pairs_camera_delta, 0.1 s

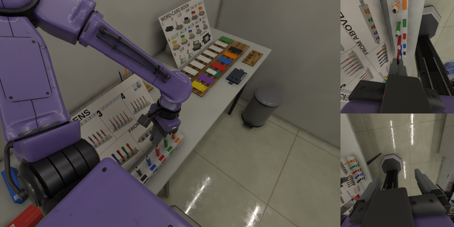R 346 83 256, 0 59 81, 81 48 -34, 94. L -50 85 546, -31 72 62, 58 66 -48, 4. Base. Head 36 54. Camera 673, 0 -59 -81

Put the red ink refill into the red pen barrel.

R: position x=+0 y=+0 z=+0 | L: position x=+0 y=+17 z=+24 rotation rx=+0.2 ry=+0.3 rz=-0.2 grip=-4 | base forward=+0 left=+0 turn_left=+0.0 | head pan=-0.2 tilt=-0.1
